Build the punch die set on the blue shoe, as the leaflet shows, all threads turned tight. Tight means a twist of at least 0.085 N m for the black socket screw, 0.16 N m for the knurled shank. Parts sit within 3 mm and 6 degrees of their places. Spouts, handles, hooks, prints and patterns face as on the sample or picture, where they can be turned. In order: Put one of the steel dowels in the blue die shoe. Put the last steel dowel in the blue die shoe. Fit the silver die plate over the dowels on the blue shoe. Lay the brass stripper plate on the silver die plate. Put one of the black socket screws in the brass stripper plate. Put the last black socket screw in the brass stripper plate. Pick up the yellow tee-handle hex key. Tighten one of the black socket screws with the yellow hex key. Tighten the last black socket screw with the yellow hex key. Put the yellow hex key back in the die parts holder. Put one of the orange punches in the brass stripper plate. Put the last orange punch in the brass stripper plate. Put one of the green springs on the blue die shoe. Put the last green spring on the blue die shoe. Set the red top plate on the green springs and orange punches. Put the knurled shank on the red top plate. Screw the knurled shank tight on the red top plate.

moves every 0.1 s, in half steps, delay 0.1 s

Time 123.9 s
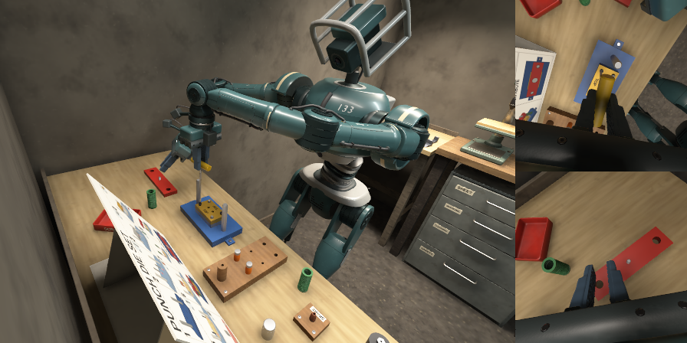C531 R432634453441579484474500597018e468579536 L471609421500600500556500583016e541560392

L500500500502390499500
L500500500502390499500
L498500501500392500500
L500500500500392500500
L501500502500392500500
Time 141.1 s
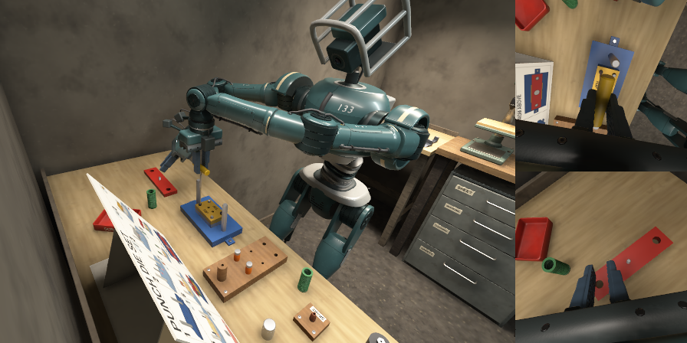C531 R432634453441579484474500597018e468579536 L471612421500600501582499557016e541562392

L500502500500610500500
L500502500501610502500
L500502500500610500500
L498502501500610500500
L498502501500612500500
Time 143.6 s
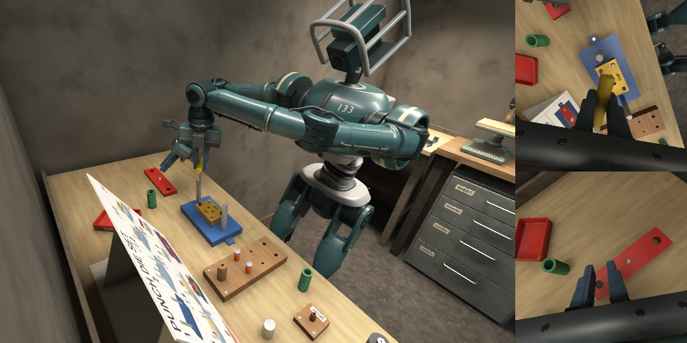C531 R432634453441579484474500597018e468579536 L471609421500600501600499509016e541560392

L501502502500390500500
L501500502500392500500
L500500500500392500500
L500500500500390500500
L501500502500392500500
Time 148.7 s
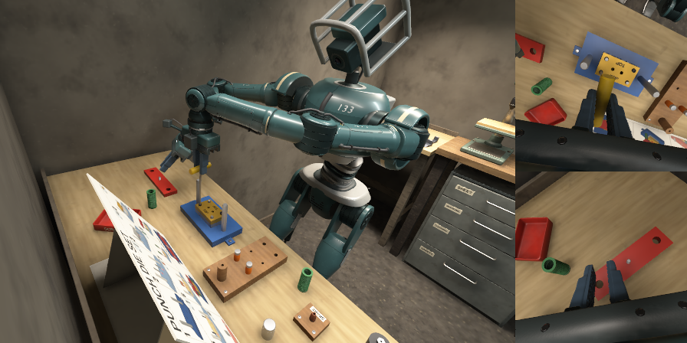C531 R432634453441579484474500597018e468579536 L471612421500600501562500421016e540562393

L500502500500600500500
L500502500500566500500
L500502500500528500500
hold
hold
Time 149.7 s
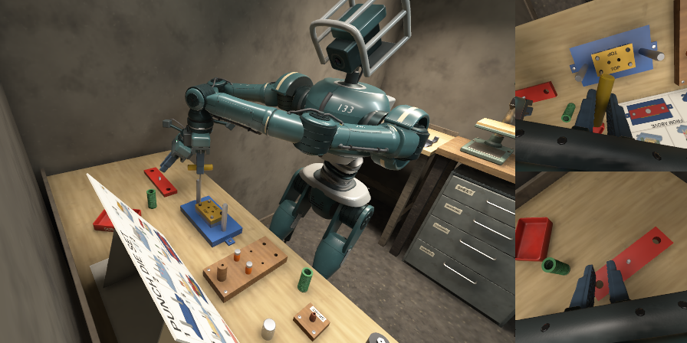C531 R432634453441579484474500597018e468579536 L471611421501600501520501402016e540561393

L500492500500430500500
L500498500500414500500
L500498500500412500500
L500498500500412500500
L502498499501412502500
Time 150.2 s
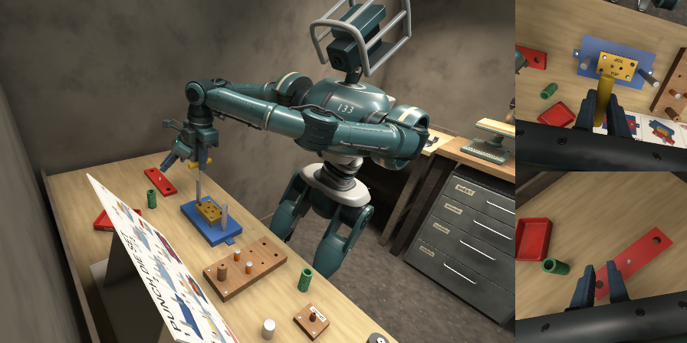C531 R432634453441579484474500597018e468579536 L471608421501600500577500436016e540559393

L502498499501412502500
L501496497502418499500
L503482492502446499500
L508470482500474500500
L518476458500482500500
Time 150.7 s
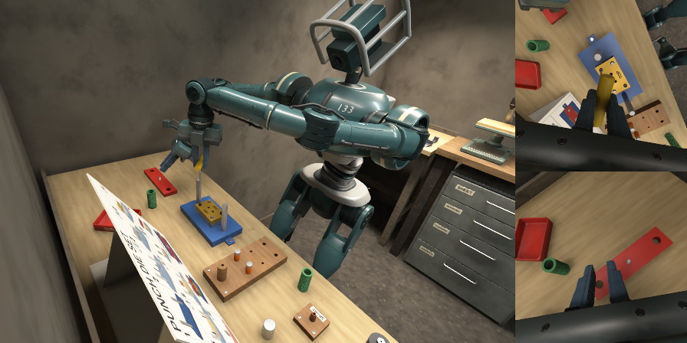C531 R432634453441579484474500597018e468579536 L471606420500600501600500495016e542557391

L526490437500478500500
L533496417500472500500
L538496407500468500500
L540496402499466498500
L540498402499466498500
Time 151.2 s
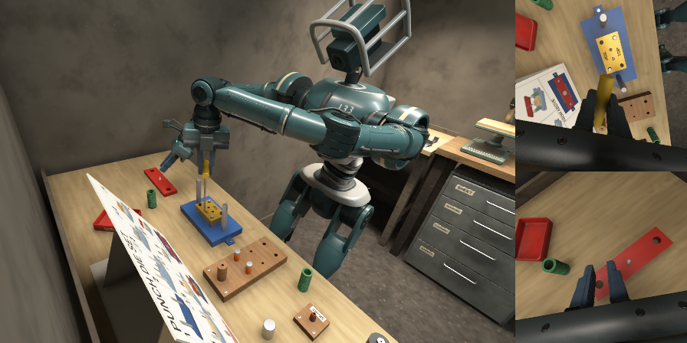C531 R432634453441579484474500597018e468579536 L478603403500600500599500516016e549556377

L540498402500466500500
L540496402500466500500
L540496402500466500500
L539496404500466500500
L536498414499470498500
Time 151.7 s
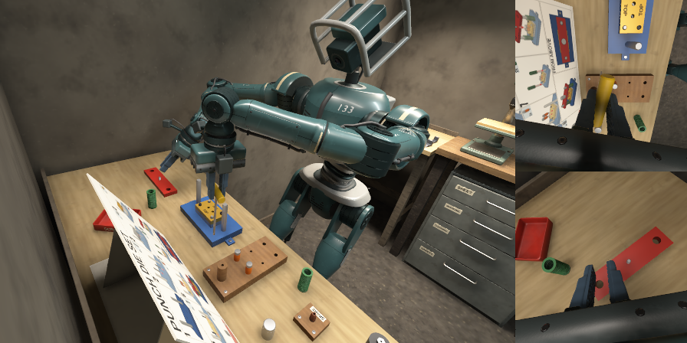C531 R432634453441579484474500597018e468579536 L489602373500600500587500549016e565557360

L531500427499474498500
L520512453500482500500
L509524475500490500500
L503520490
hold
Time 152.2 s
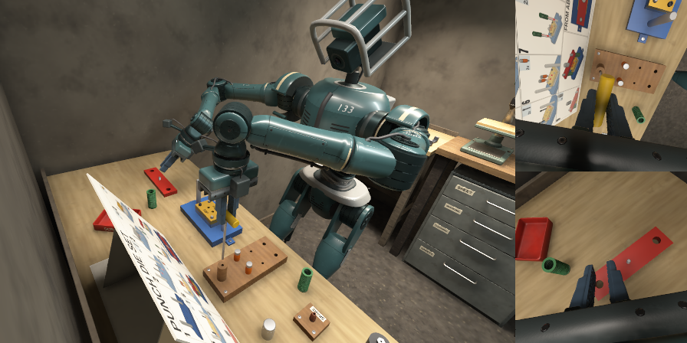C531 R432634453441579484474500597018e468579536 L495605360500600500577499564016e570558356

hold
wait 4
L499498503
hold
hold
hold
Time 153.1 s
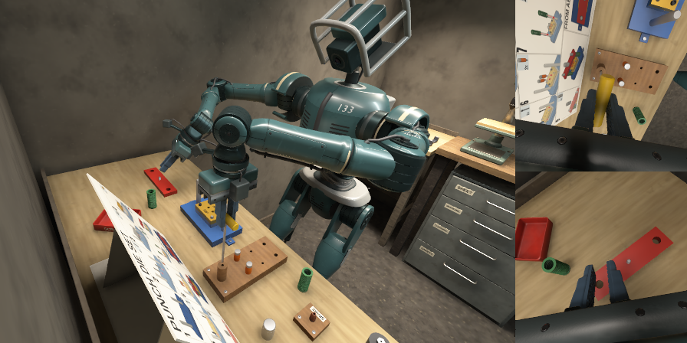C531 R432634453441579484474500597018e468579536 L495606360501600500577499564016e570558356

L502506499
L502512499
L502514499
L500510500500492500500
L500506500500454500500
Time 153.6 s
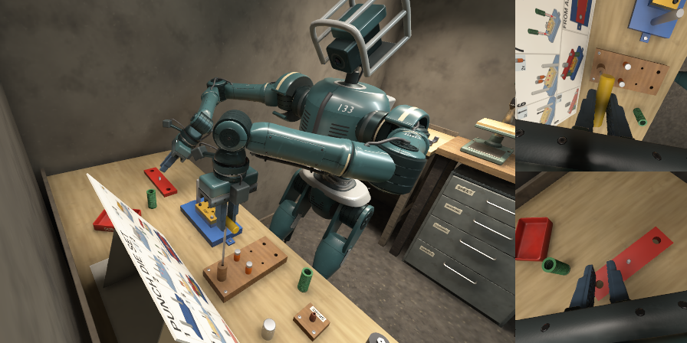C531 R432634453441579484474500597018e468579536 L495608360500600500577500564016e570559355

L500504500500428500500
L500504500500484500500
L500504500500556500500
L500504500500558500500
L500504500500524500500
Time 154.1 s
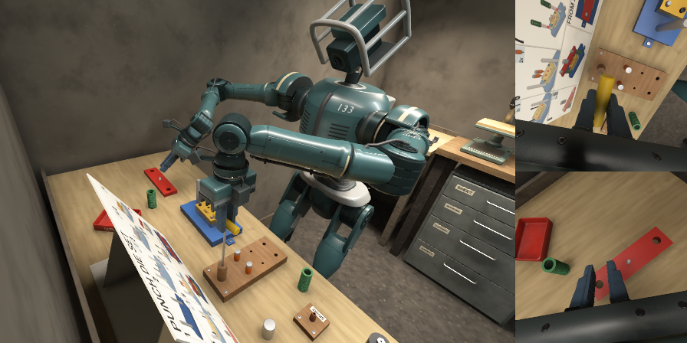C531 R432634453441579484474500597018e468579536 L495609360500600500574500567016e570560355

hold
hold
hold
L500518500
L500538500
L500550500
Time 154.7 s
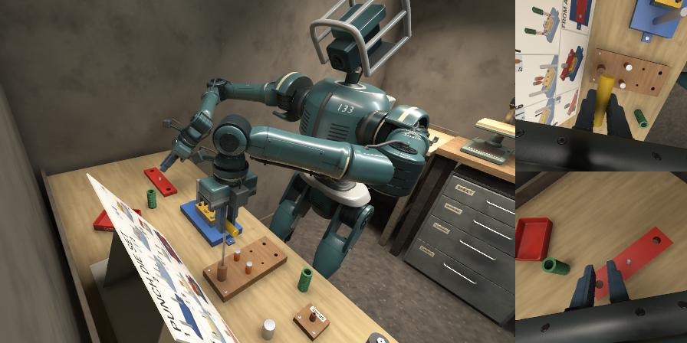C531 R432634453441579484474500597018e468579536 L495611360500600500577500564016e570561355

L500550500
L498546501
L498540501
L500522500
L500508500
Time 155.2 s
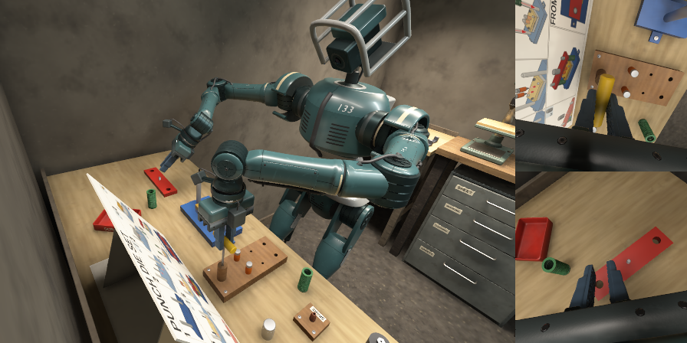C531 R432634453441579484474500597018e468579536 L495623360501600500577499564016e570567355

hold
hold
L500500500499500498512
hold
hold
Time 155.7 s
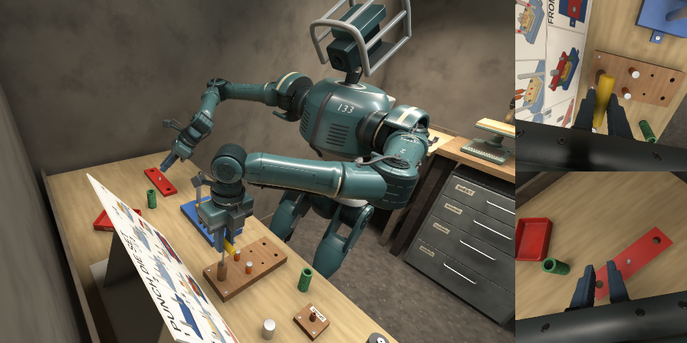C531 R432634453441579484474500597018e468579536 L495624360501600500577499564022e570567355

L500500500
hold
hold
hold
R511498480500496500512 L500480500
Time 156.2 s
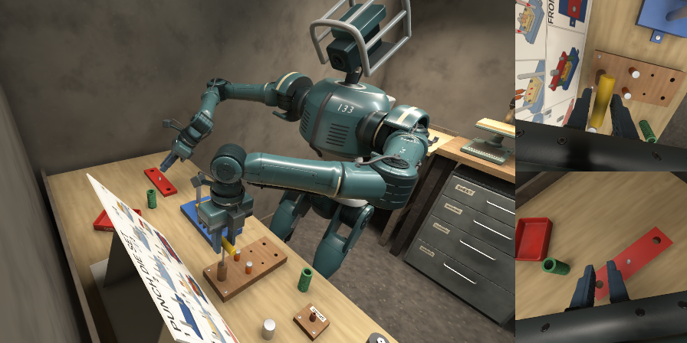C531 R432634453441579484474500597018e468579536 L495624360501600500577499564028e570567355

R523496456500490500500 L500458500
R534492436500484500500 L504446498501498502500
R541492425500482500500 L508448499502496506500
R548490418500480500500 L519468494506490509500
R552490412500478500500e486502428 L530492490508484514500
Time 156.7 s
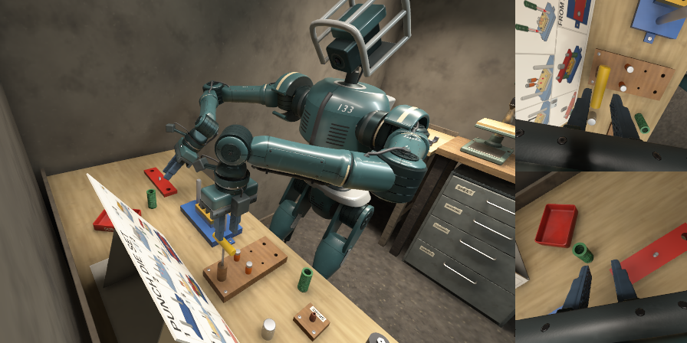C531 R440632438443579477463500593030e465581528 L496613359498600501576501565028e571563354

R554490411500478500500 L542510487509480518500
R557490412500478500500 L548512485513476521500
R560488415500478500500 L546512481514476523500
R561490417500478500500 L543512478514476523500
R564490418500478500500e504498425 L537512474513474521500
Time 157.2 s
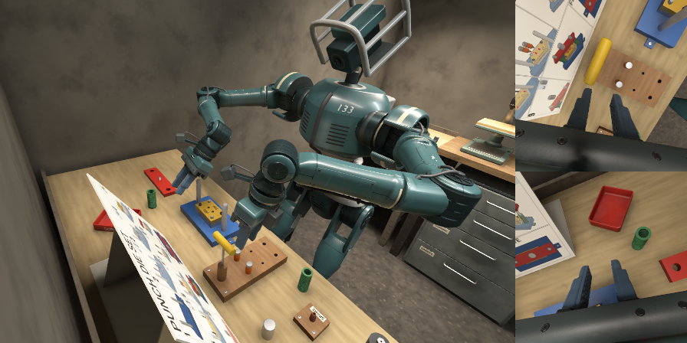C531 R456629415449579466445500583030e462582508 L507615355480598509560506580028e591567345

R566490419500478500500e507494426 L530512468513474521500
R568490423500478500500 L523510460514476523500
R571490426501478497500 L516510455514476523500
R575490430501478497500 L509510449512474523500
R579490433500478500500 L503510445512474523500
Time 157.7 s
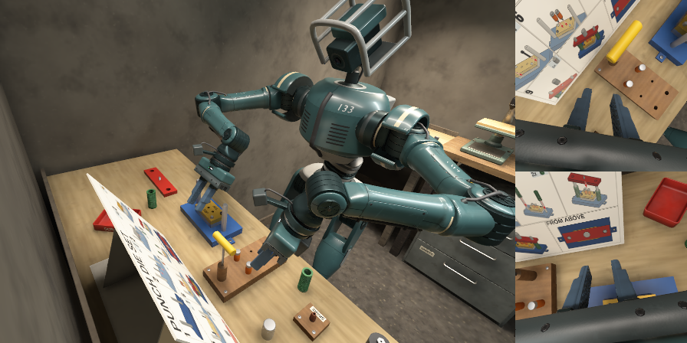C531 R474627394457580457429500571030e465582488 L514618345458590513538505592028e611572342

R583490438500478500500 L501508444513476521500
R585490439500478500500 L500508446512478519500
R584500442499478498500e531500438 L500508457509482516500
R579516446499480498500e531502444 L501504470505488511500
R562542457500484500500 L500502485502494506500
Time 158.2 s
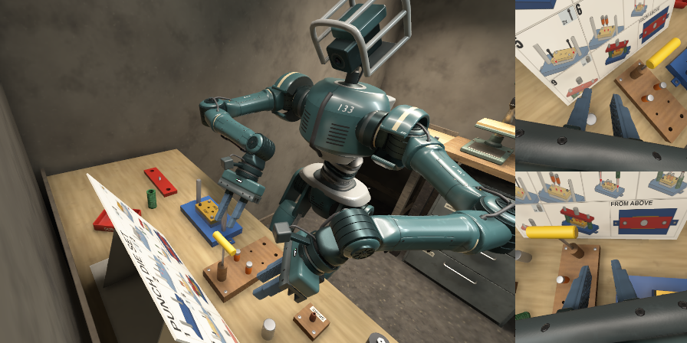C531 R496626378467580450416500555030e472582470 L514620332441580511519500598028e620577342

R544562469498488501500
R524562484
R507546495500498500500
R500524500
hold
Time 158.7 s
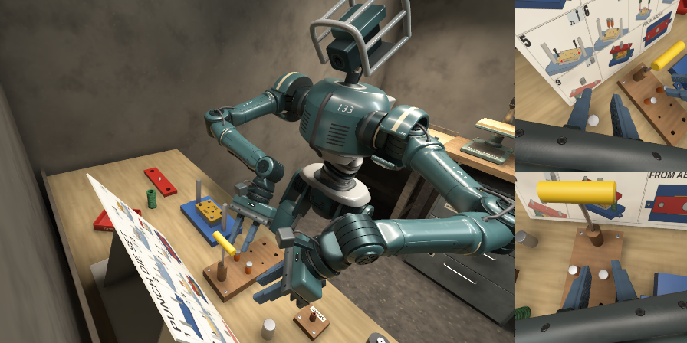C531 R504639372470580447413500549030e478588463 L514620331439579511517500598028e621577343

hold
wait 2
R500514500
R500530500499502498500
R500536500
R500530500
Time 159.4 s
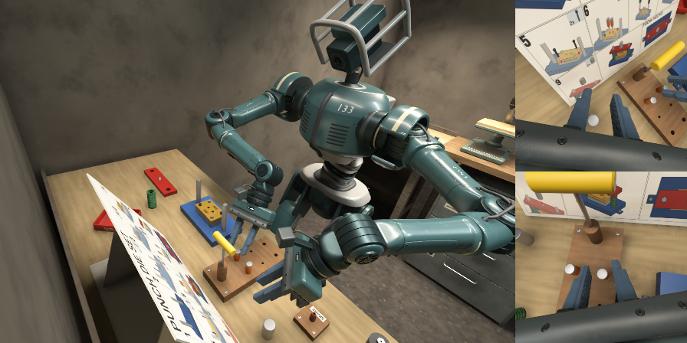C531 R504642373471580447413500549030e478591464 L514620331439579511517500598028e621577343

R502518499
R500506500
hold
R500500500500502500470
R500500500
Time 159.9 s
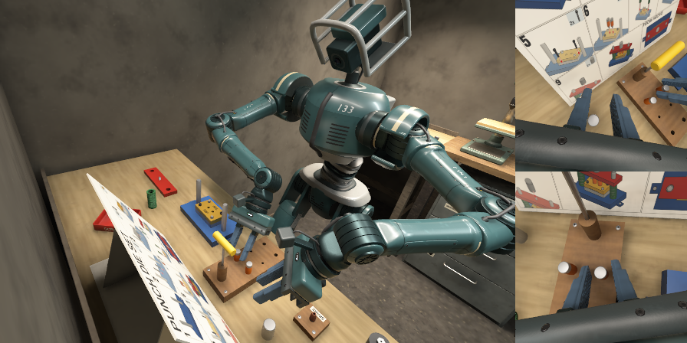C531 R504646372471580447413501549030e479593464 L514620331439579511517500598028e621577343

hold
hold
hold
hold
R500478500
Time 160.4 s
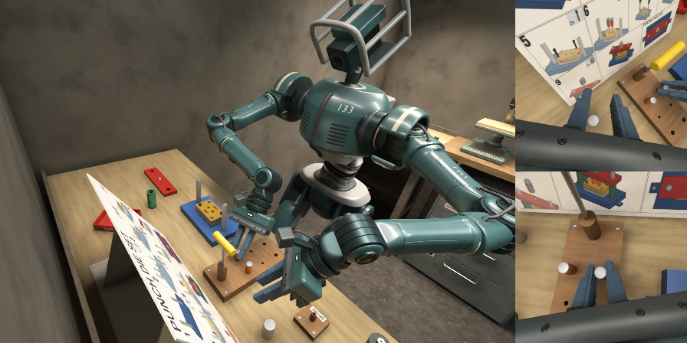C531 R504646372470580447414501550015e479593464 L514620331439579511517500598028e621577343

R500452500
R497428503
R489418509
R462424524500502500500
R441438541500506500500e461460548
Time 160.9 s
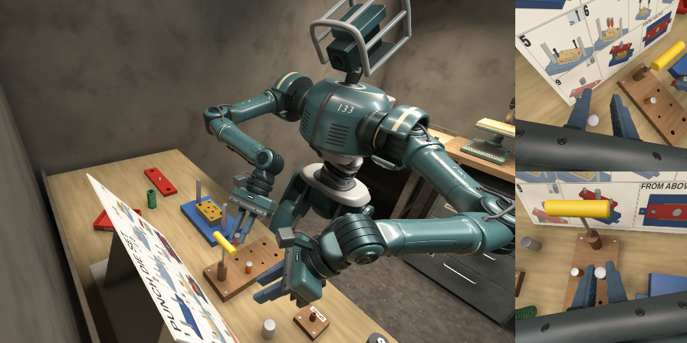C531 R502631374470580447414501550015e476587464 L514620331439579511517500598028e621577343

R424464557500508500500
R419488566500508500500
R428502577500510500500
R444504590500510500500
R463504599502510499500
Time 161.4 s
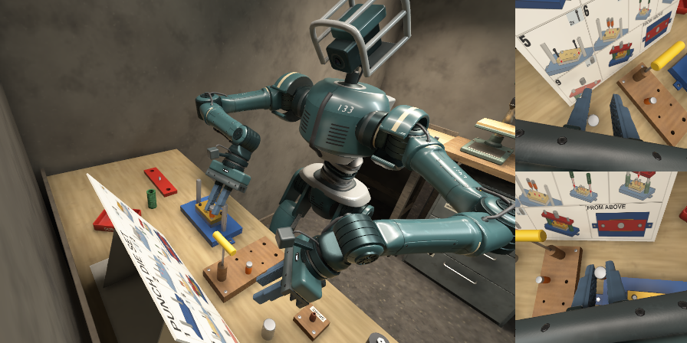C531 R483625391466579450418501557015e466582483 L514620331439579511517500598028e621577343

R477506602502508499500e482494594
R487522596500508500500
R492538581500508500500
R496548549
R498544520
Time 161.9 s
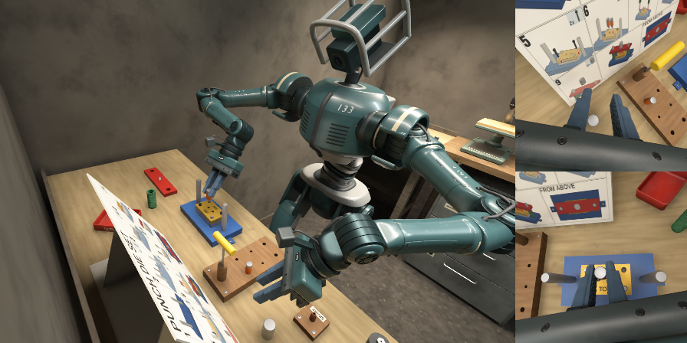C531 R478630415463580452422501563015e463583507 L514620331439579511517500598028e621577343

R498528505
hold
R500500500
hold
R502500499
R499504498501502502500
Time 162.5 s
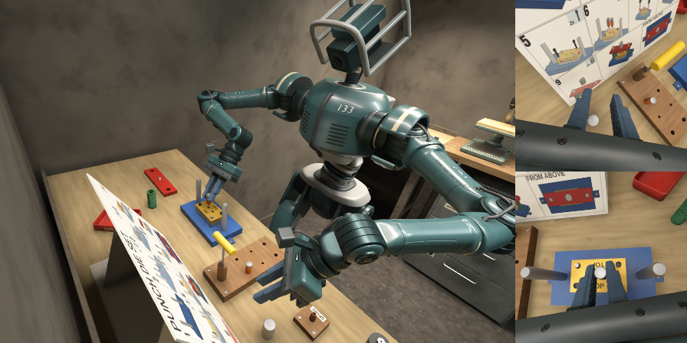C531 R478635417463580452422501563015e463586509 L514620331439579511517500598028e621577343

R499508498
R499512498500502500500
R500516500
R501518502
R500520500
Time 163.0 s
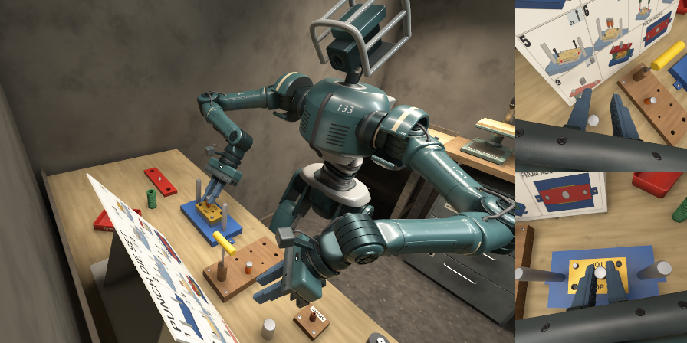C531 R478638417462580453423501564015e464588509 L514620331439579511517500598028e621577343

R500514500
hold
hold
R500502500502500499510
hold
hold
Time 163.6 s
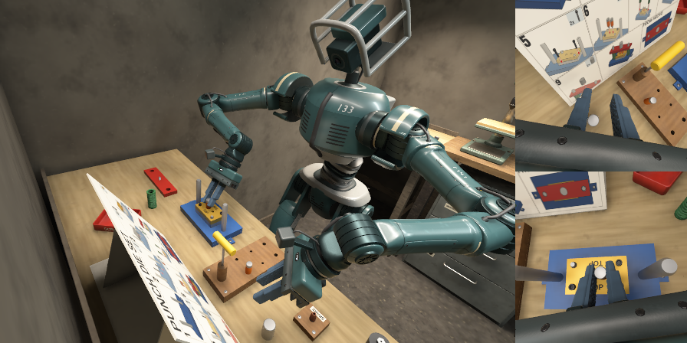C531 R478640417462580453423501564018e464589509 L514620331439579511517500598028e621577343

hold
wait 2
R500476500 L498510520498496496503
R501452502e494472500 L495520545498494490500
R500432506e491460506 L492532570500490483500
R499426518500498500500e493460520 L490540586501488480500
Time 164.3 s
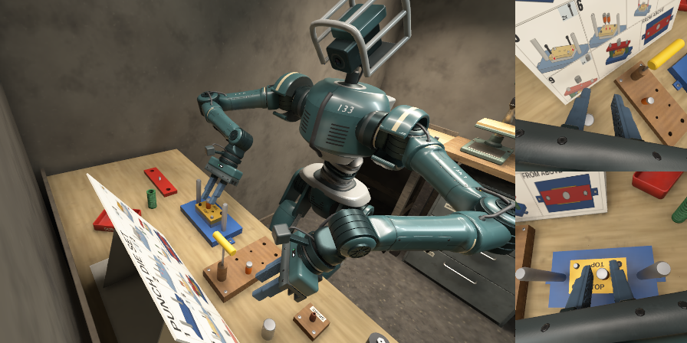C531 R478635417462580453423501564025e463586508 L513622335442581509515500599031e620577342

R490442549500494500500e498464564 L489546595500488478500
R482468583500490500500 L489544595497488477500
R474490599498486501500 L490538586498488479500
R466502602498486501500 L492536570500490483500
R452506595501486502500 L497536545500492489500
